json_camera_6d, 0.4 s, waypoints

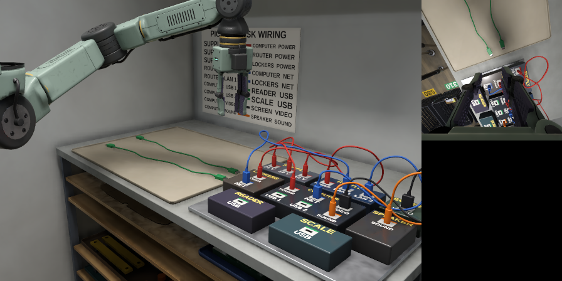R 51 -83 974, -1 94 34, 92 -12 37, 40. Base. Camera 1207, -1 -96 -28
{"arm": {"position": [0.051, -0.083, 0.974], "rotation": [-0.387, -0.314, 0.867, 0.922, -0.122, 0.368], "gripper": 0.040}, "base": [0.000, 0.000, 0.000]}

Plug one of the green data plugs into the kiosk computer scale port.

{"arm": {"position": [0.033, -0.029, 1.015], "rotation": [-0.605, -0.131, 0.785, 0.794, -0.177, 0.582], "gripper": 0.062}, "base": [0.000, 0.000, 0.000]}
